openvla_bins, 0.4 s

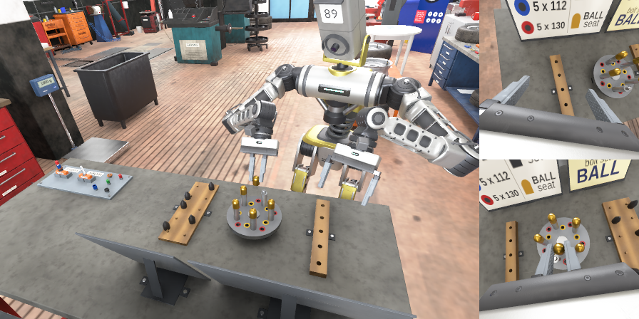R 51 56 825, -12 99 -4, -96 -11 24, 21. L 279 88 730, -33 94 11, -76 -33 56, 110. Base. Camera 680, -5 -83 -56

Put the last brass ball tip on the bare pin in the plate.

145 136 139 128 126 128 0 131 128 125 128 126 128 255 128 128 128
